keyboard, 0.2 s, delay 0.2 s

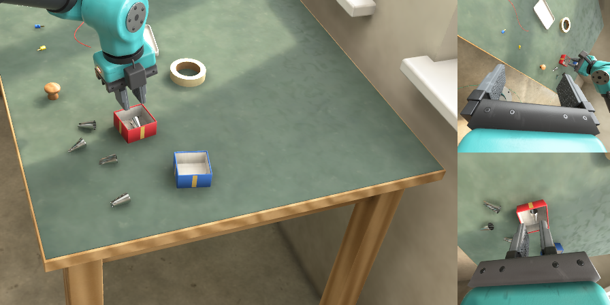R -91 758 945, 12 99 9, 83 -15 53, 22. L -405 579 1150, 62 78 10, 65 -44 -62, 94. Camera 837, 8 68 73, 99 -11 0

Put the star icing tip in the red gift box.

R> a8 r20 s3 z51
